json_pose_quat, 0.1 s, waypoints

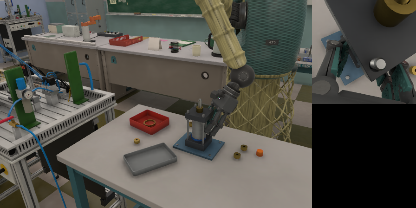R 699 -293 85, 23 -51 -83, -91 -42 0, 53. Base. Camera 1600 -281 607, -88 -21 -43, -21 98 -5
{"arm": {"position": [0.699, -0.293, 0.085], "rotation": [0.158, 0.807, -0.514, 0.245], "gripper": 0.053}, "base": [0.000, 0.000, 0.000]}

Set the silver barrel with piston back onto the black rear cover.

{"arm": {"position": [0.699, -0.291, 0.078], "rotation": [0.167, 0.784, -0.548, 0.237], "gripper": 0.041}, "base": [0.000, 0.000, 0.001]}
